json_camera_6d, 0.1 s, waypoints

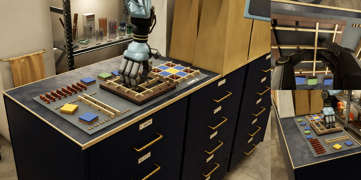R 4 -32 1294, -9 93 36, -67 21 -71, 40, tips 0 -37 176, 30 27 178, 0 26 178, -30 29 177. Base. Camera 574, 2 -91 -42
{"arm": {"position": [0.004, -0.032, 1.294], "rotation": [0.739, 0.302, -0.602, -0.667, 0.211, -0.714], "gripper": 0.040, "thumb": [0.000, -0.037, 0.176], "index": [0.030, 0.027, 0.178], "middle": [0.000, 0.026, 0.178], "ring": [-0.030, 0.029, 0.177]}, "base": [0.000, 0.000, 0.000]}

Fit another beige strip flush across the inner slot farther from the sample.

{"arm": {"position": [0.005, -0.056, 1.286], "rotation": [0.739, 0.302, -0.603, -0.668, 0.210, -0.714], "gripper": 0.036, "thumb": [0.000, -0.032, 0.176], "index": [0.030, 0.026, 0.178], "middle": [0.000, 0.026, 0.178], "ring": [-0.030, 0.027, 0.177]}, "base": [0.000, 0.000, 0.000]}
